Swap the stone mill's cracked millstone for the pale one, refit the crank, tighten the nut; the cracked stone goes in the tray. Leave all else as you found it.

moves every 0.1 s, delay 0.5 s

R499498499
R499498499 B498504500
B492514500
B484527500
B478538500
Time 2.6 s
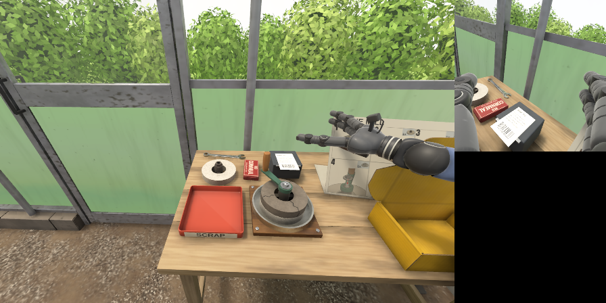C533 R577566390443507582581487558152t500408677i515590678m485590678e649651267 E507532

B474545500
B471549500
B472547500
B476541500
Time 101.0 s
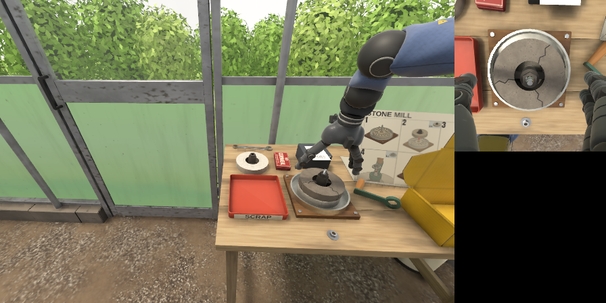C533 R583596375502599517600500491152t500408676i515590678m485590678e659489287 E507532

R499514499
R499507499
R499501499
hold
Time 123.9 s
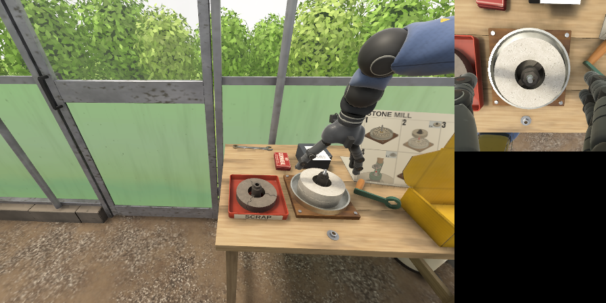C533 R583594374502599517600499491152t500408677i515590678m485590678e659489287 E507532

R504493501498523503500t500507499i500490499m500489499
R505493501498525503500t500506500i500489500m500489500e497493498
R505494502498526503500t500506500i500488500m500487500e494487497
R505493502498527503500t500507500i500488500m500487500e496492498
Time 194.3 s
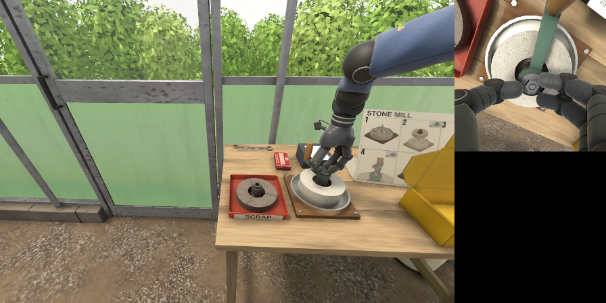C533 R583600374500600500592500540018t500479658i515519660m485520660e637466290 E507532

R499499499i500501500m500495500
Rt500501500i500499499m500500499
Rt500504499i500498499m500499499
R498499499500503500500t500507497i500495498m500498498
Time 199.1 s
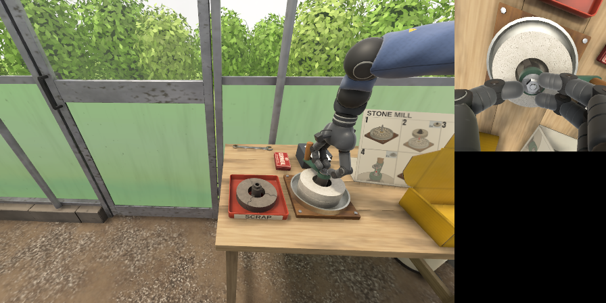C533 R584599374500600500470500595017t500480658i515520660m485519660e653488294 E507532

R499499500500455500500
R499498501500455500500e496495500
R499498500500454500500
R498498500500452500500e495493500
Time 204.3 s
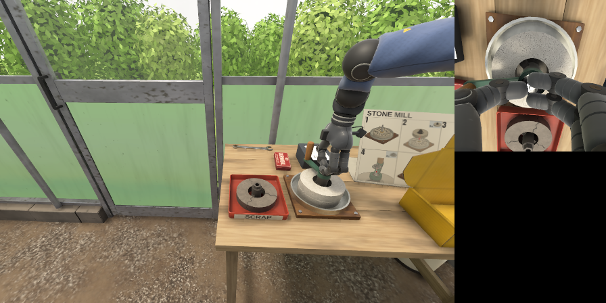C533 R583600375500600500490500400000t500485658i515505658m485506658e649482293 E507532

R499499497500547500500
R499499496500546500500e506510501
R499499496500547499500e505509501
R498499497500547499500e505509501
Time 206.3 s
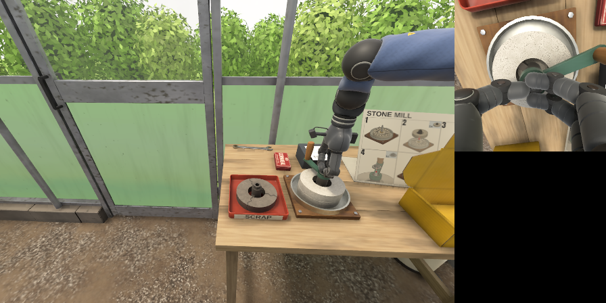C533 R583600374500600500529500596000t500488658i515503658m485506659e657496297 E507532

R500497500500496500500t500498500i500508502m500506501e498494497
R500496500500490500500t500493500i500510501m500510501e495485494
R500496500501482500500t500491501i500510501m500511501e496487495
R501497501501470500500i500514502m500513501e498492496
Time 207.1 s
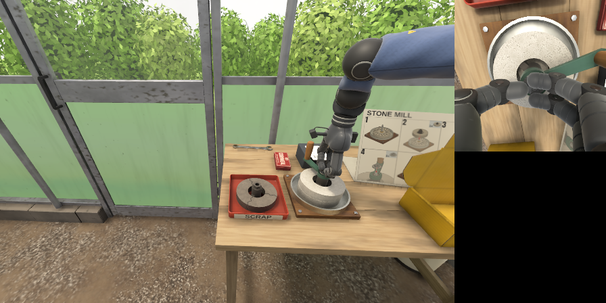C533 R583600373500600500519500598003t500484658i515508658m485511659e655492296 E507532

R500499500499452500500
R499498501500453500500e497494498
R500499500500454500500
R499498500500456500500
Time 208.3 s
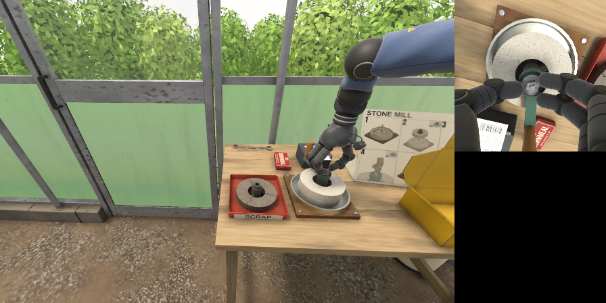C533 R584599375500600500404500473018t500479658i515520660m485520660e651484293 E507532

R498499500500452500500
R498498499500453500500e494493499
R498499499500452501500
R498498499500453501500e494492498
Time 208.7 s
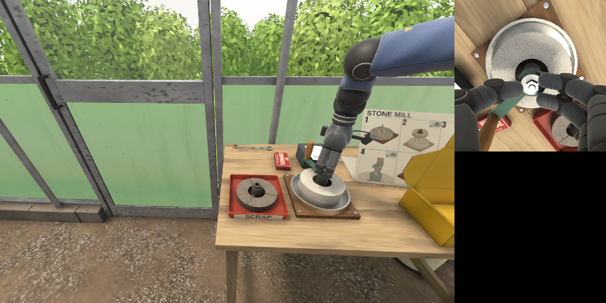C533 R584599375500600500445500416018t500479658i515520660m485520660e649481293 E507532

R498498499500453500500
R497499498500453500500
R498500498500452500500e494493499
R499499498500452500500
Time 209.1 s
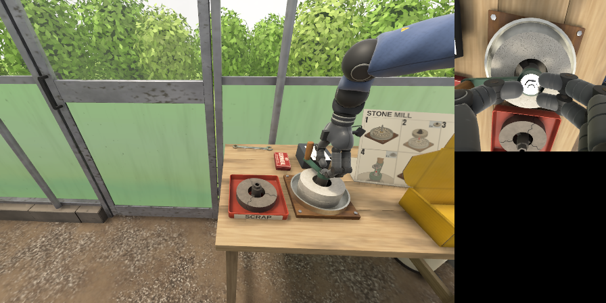C533 R583600375500600500506500400018t500479658i515520660m485520660e646477293 E507532

R498498498500452500500e493491498
R498500498500453500500
R499500498500453500500e493492498
R500499498500455501500
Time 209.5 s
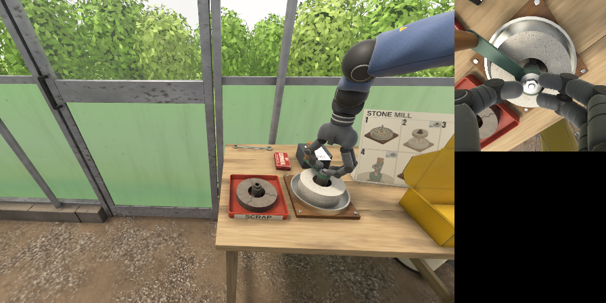C533 R583600375500600500576500435018t500479658i515520660m485520660e643473292 E507532

R499498498500470500500
R499499499500489500500
R499499500500498500500
hold
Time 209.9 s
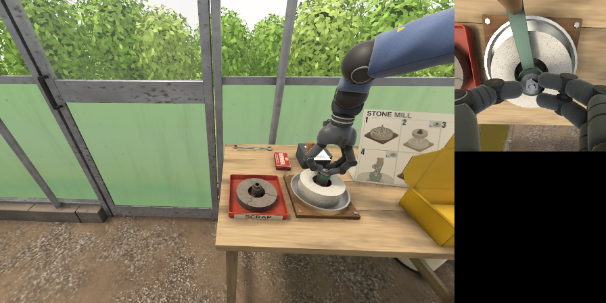C533 R583600375500600500600500501018t500479658i515520660m485520660e640469291 E507532

R499498499
hold
hold
R498499500500521500500t500505500i500495500m500496500e510512504
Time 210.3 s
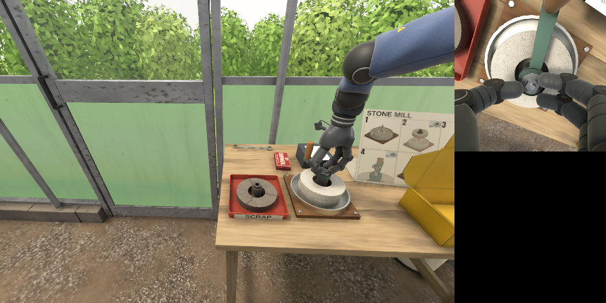C533 R583600374500600500593500537018t500479658i515520660m485520660e638466290 E507532

R498499500500540500500
R500499500500531500500i500495500m500496500
R499498499500512499500t500503500i500495500m500496500
Rt500498500i500495500m500496500
R498499499500500500500i500495500m500496500
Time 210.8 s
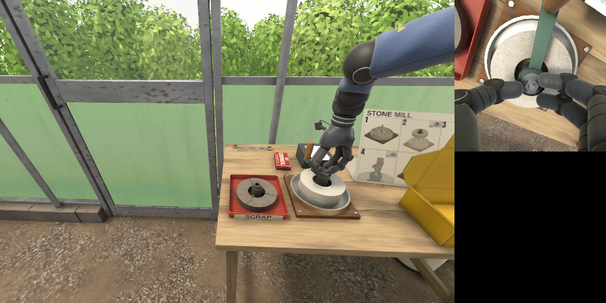C533 R583600374500600500594500533018t500479658i515520660m485519660e638466290 E507532

Ri500494499m500496500
Ri500494499m500496500
Rm500496500
R498498498500501500500t500502500i500498499m500500499
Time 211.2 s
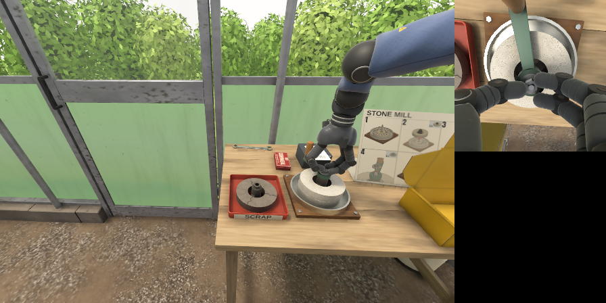C533 R582600375500600500600500497007t500484659i515513660m485514660e641470291 E507532

R498498499500516500500t500504499i500497498m500499499
R498499499500535499500t500506497i500495496m500497498e506509504
R499499500500545499500t500506497i500494496
R499499500500548500500e508511504
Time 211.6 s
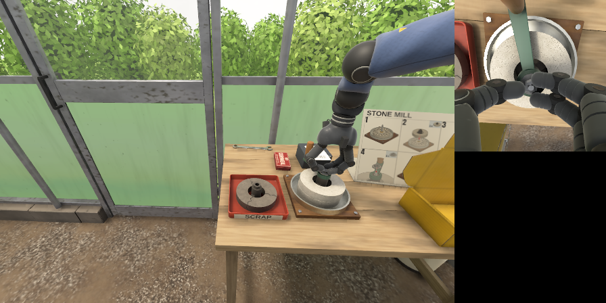C533 R583600375500600500600500496006t500482658i515510661m485510660e641471291 E507532

R499499500501548500500t500506497m500494497
R500499500501548499500
R500499500500548499500e507512504
R500499500500548500500
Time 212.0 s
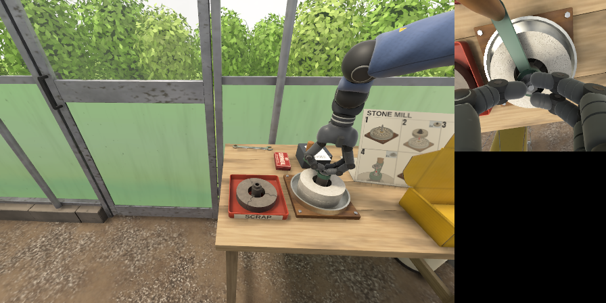C533 R583600375500600500593500463004t500484658i515509661m485511660e642472291 E507532

R500499500500548500500e507511502
R501499500500548500500
R501499499500547499500
R501499499500547499500e507510502
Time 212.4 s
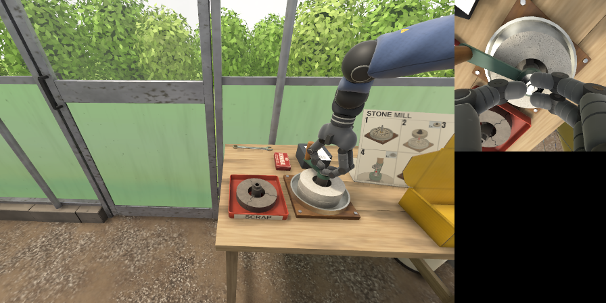C533 R583600375500600500545500411003t500484658i515509660m485511660e646477293 E507532

R501499499500548499500
R501499498500548499500e506509501
R501499498500548500500
R501499498500547500500e507510501
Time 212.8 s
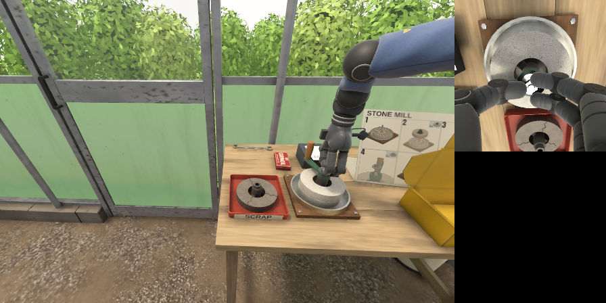C533 R583600375499600500475500403003t500484658i515509660m485511660e649481293 E507532

R501499497500548499500
R500499497500548499500e505509502
R500500497500548500500i500496499
R500500497500548500500e505509501
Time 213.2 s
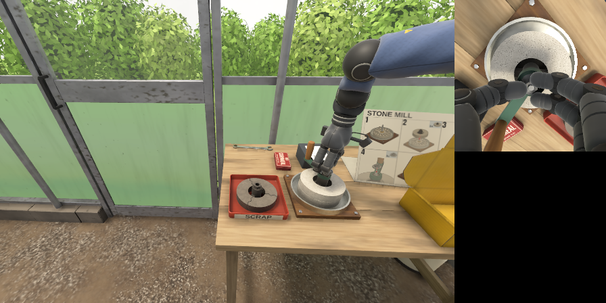C533 R584600375500600500423500436003t500484658i515509660m485511660e651484294 E507532

R500500497500547499500
R499500497500547499500e504508503
R499500497500548500500
R499500497500548500500e504509502
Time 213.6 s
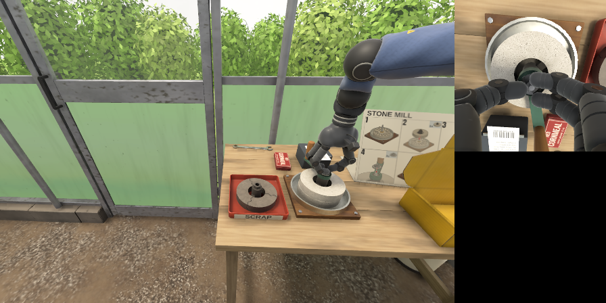C533 R584600375500600500400500503003t500485658i515508660m485512660e653488294 E507532

R499500497500548499500
R498500497500548499500e502507503
R498500498500547500500i500498499m500490495
R498500498500541500500t500506497i500495497m500492497
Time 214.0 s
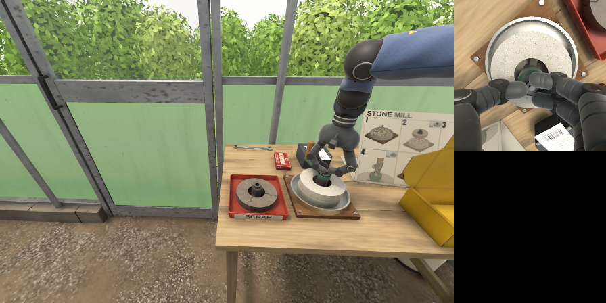C533 R584600374500600500433500574003t500485658i515507660m485513661e655491295 E507532

R499500500500524500500e502505502
Rt500505498m500499500
R500499500500501500500i500498499
hold
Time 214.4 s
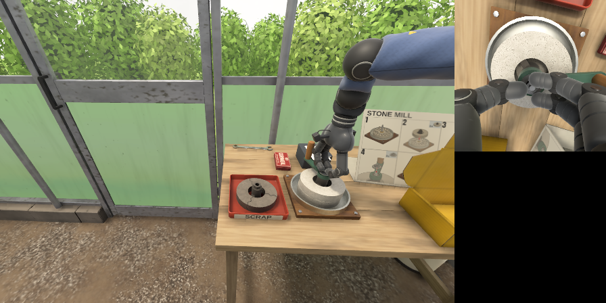C533 R583600374500600500499500600000t500486658i515506660m485509659e656493296 E507532

Rt500505498i500498500m500499501
R500499500500499500500i500499500
R500498500500497500500t500501499i500504501m500504501e498496498
R500497500500493500500t500495501i500510501m500511502e495488496
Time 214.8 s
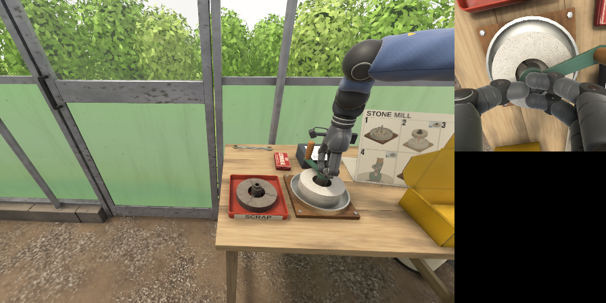C533 R583600374500600500529500596000t500487657i515503658m485504657e657495297 E507532

R500497500500485500500t500492502i500514502e494486496
R500497500500476500500t500492501i500515502m500513502
R500498499500464500500i500510501e498495498
R500498499500456500500i500508502
R500498499500453500500i500503501e497494498
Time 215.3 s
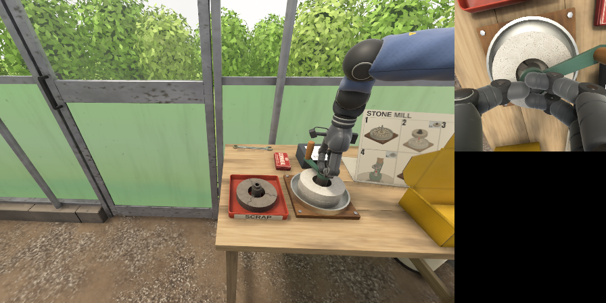C533 R583600374500600500528500596000t500488658i515503658m485504658e656494296 E507532

R500499500500453500500
R499498500500452500500i500499500e497494498
R500499500500452500500
R499498500500453500500
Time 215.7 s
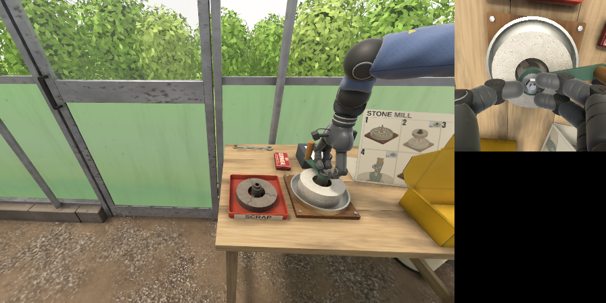C533 R583600374500600500501500600013t500480659i515516659m485516660e654489294 E507532

R500499500500455500500
R500499500500456500500
R499498500500455500500
R498498501500454500500e495494501
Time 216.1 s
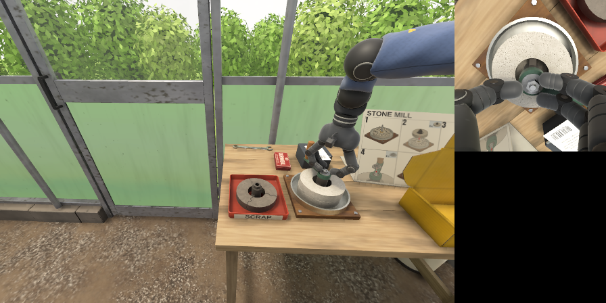C533 R584600374500600500429500570019t500479659i515520660m485520660e652486293 E507532

R498498501500453500500
R498498500500452500500e494493500
R499499500500452500500
R498498500500453500500e494493500
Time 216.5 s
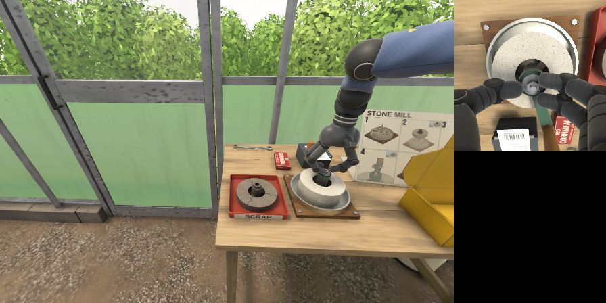C533 R584600374500600500400500508018t500479659i515520660m485520660e652485293 E507532

R498498500500452500500
R497498499500453500500e494492500
R498499499500453500500
R498499499500452500500e493492499
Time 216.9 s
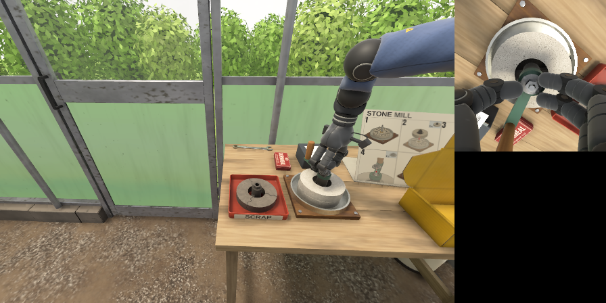C533 R584600375500600500419500441018t500479659i515520660m485520660e649481293 E507532

R498499499500452500500
R498498499500453500500e493492499
R498499498500453500500
R498499498500452500500e493491499
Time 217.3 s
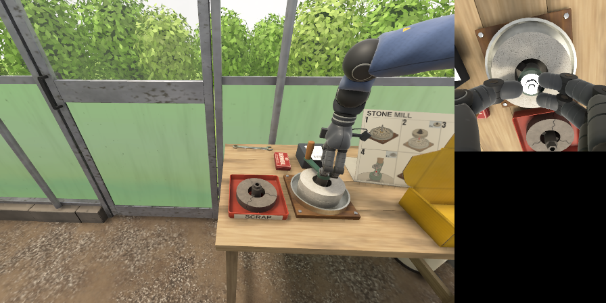C533 R583600375500600500478500402018t500479659i515520660m485520660e646477292 E507532

R498499498500452500500
R498499498499453500500e492492499
R499500498499452501500
R499499498500452501500e493492498
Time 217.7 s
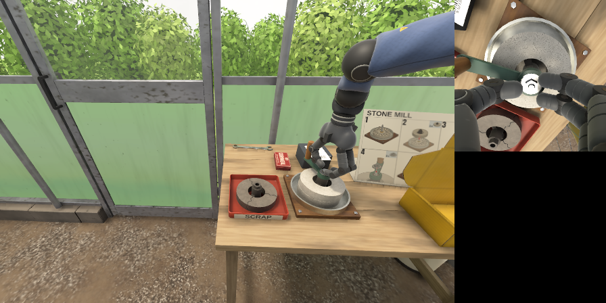C533 R583600375500600500548500412018t500479659i515520660m485520660e643473292 E507532

R499499498500452500500
R499499498500462500500
R499499499500481500500
hold
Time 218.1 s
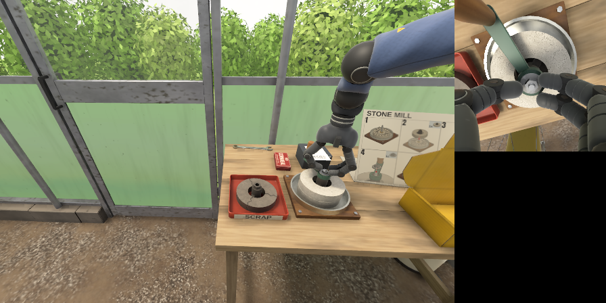C533 R583600375500600500594499466018t500479659i515520660m485520660e639469291 E507532

hold
R499498500500512500500t500503500i500496500m500497500e514515503
R498498500501523500500t500505500i500495500m500495500e524527506
R500500500500527500500i500495500
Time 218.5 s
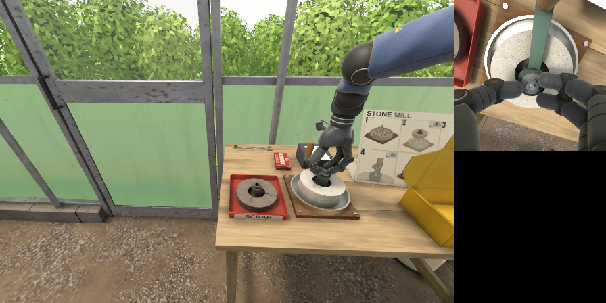C533 R583601374500600500595500532018t500479659i515520660m485520660e636465290 E507532

R499499499500526500500t500504500i500495500m500495500
R497498499500517499500t500500501i500495500m500495500
Rt500498500i500495500m500495500
Ri500500499m500495500
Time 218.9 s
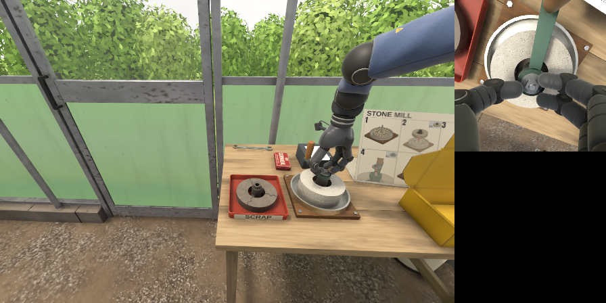C533 R583600374500600500595500530017t500479659i515519660m485519660e638467290 E507532

Ri500500499m500495500
Rt500503499i500497498m500499499
R499499499500503500500t500506498i500495498m500499498
R499498500500521500500t500508497i500493497m500498498
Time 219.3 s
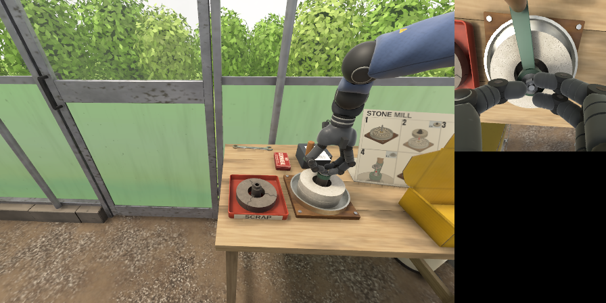C533 R582601374500600500600500497007t500484659i515513660m485514660e642472292 E507532

R499498500501539500500
R500499500501547500500i500493497m500497499e509513502
R500499499500548500500t500506497
R501499499500548499500m500498499
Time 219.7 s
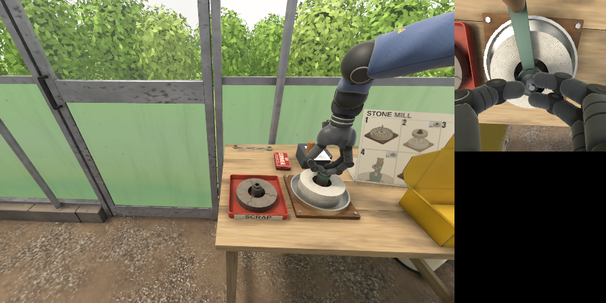C533 R583601375500600500600500495006t500482659i515513660m485508660e642472292 E507532

R501499499500548499500t500506497i500497499e507511504
R501499498500547500500m500498499
R501499498500547500500e507511502
R501499498500548499500
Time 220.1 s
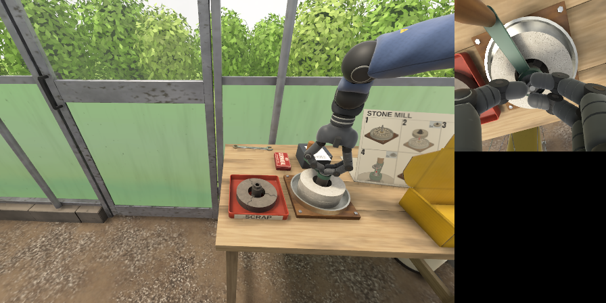C533 R583600375500600500590500457001t500485658i515509659m485507659e645476292 E507532

R501499498500548499500e506510503
R501499498500549500500
R501499497500549500500e507511502
R501499498500553499500
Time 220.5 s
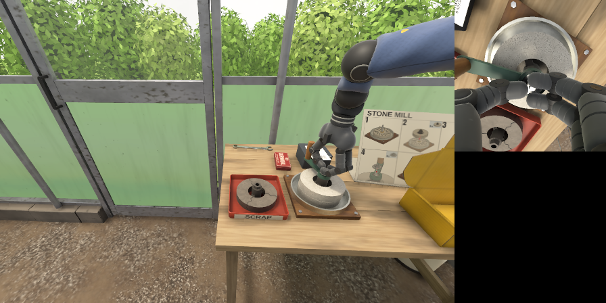C533 R583600375500600500531500405000t500486658i515506658m485506658e648480293 E507532

R501499498500565499500e508513502
R501499498500569499500
R500499496500567499500e508514503
R499499496500564500500t500507497e506511502
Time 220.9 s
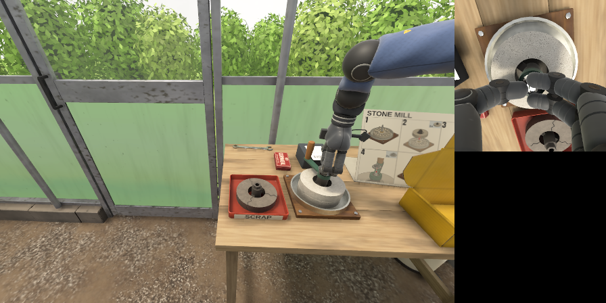C533 R583600375499600500465500406000t500486658i515504658m485507658e651484294 E507532

R499499496500557500500e505510502
R499499496500554500500i500500501m500496499e505511502
R498500496500551500500t500506497e504510503
R497500497500549500500e504510504
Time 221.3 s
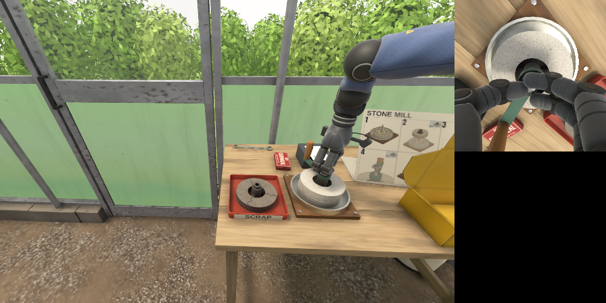C533 R584600375500600500417500444000t500486658i515502657m485508658e653487294 E507532

R496499499500548499500t500506497i500499500m500498500
R496499499500548499500e503508503
R496499499500548500500i500499500e503508502
R496499499501548500500m500498499e503509502
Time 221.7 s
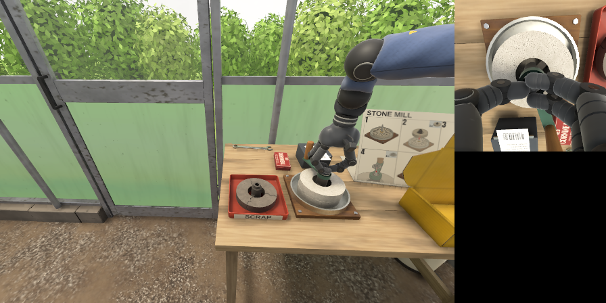C533 R584600374500600500403500525000t500488658i515503657m485506658e655490294 E507532

R497499501501547500500t500506497i500499500e503508503
R497499502500547500500m500498499
R497499502500537500500
R498500502500518500500
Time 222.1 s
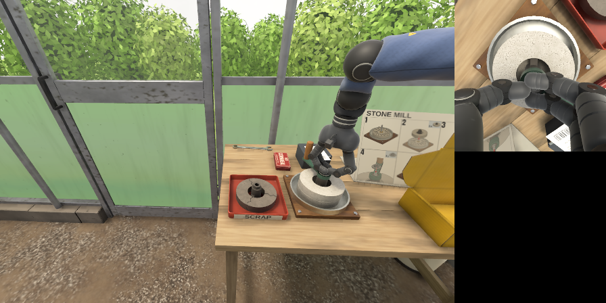C533 R584601374500600500445500583000t500489658i515501657m485504658e656493295 E507532

Rm500498500
hold
hold
R499498501500497500500t500505497i500501500m500500499e497494498
